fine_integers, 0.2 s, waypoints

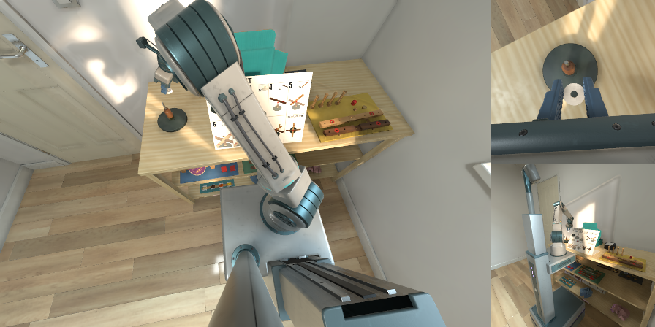R 584 400 204, 17 46 -87, 94 -34 0, 25. Base. Head -7 65. Camera -16 143 687, 41 -5 -91, -12 -99 0
58390,40040,20424,-22782,-16048,-6038,2482,0,0,0,-1221,11396

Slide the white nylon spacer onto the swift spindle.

58299,42346,17612,-22511,-16381,-6001,0,0,2,-3,-1221,11395
